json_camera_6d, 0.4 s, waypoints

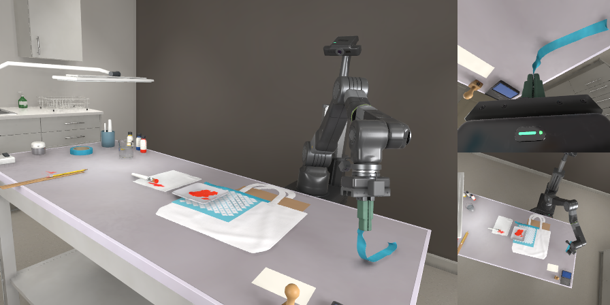R 337 180 763, -2 100 -2, 95 3 32, 1. Camera 450, 7 -97 -23
{"arm": {"position": [0.337, 0.180, 0.763], "rotation": [-0.317, 0.014, 0.948, 0.948, 0.026, 0.316], "gripper": 0.001}}

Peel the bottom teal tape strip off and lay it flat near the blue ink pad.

{"arm": {"position": [0.326, 0.206, 0.751], "rotation": [-0.434, 0.009, 0.901, 0.901, 0.026, 0.433], "gripper": 0.000}}
